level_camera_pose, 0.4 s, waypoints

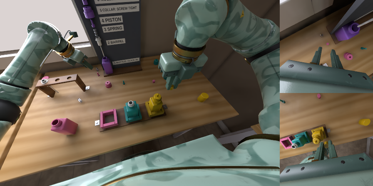R 115 260 214, 1 100 0, 98 -1 19, 14. L -294 349 427, 18 93 32, 89 -1 -46, 30. Base. Camera 445, 0 82 57, 100 0 0
R529565304501600500598499519014 L426587357518593532589499454030 B500500500

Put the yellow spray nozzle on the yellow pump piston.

R520567298500600500598500520000 L427595372514593534592500462030
